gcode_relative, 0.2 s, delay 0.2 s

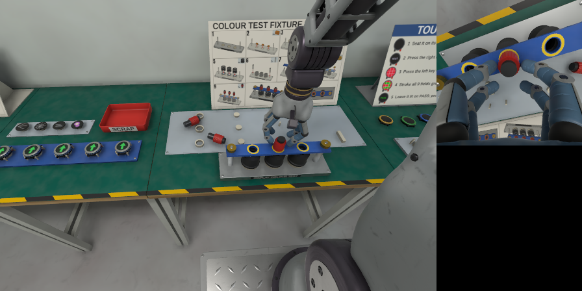R 666 -22 121, 0 0 -100, 30 95 0, 35, tips 19 -25 147, 18 26 147, -18 25 146, -18 -25 147. Base. Head -4 51. Camera 298 185 546, 63 -4 -78, -7 -100 0

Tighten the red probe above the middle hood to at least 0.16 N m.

G91 G1 X-2.7 Y6.9 Z-0.1 A-0.1 B0.1 C25.5 S34.7
